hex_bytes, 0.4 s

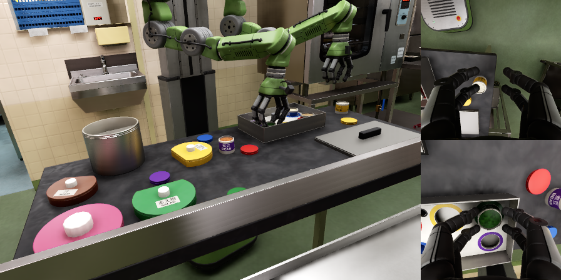R 177 321 883, -13 99 -6, -90 -15 -42, 39, tips 19 -28 146, 18 27 146, -18 29 146, -18 -29 146. L 514 252 1164, 0 100 0, 91 0 43, 41, tips 19 29 146, 18 -28 146, -18 -29 146, -18 29 146. Base. Camera 376, -3 39 92, 100 7 0

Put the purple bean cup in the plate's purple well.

8439FE652801781B9BA498007F380580080C808800800800800800800800800800800800800ABE800800800800800800800800800800800800800800800
